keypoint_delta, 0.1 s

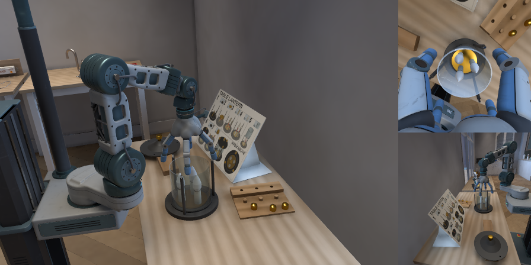R -67 583 1033, 0 100 0, -1 0 -100, 160, tips 0 -89 158, 90 0 157, 0 90 157, -90 0 158. Base. Camera 785, -2 43 90, 100 5 0

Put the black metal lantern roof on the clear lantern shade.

R500487500499500499500498499t500499500i500500500m500500500r500500500 B500500500
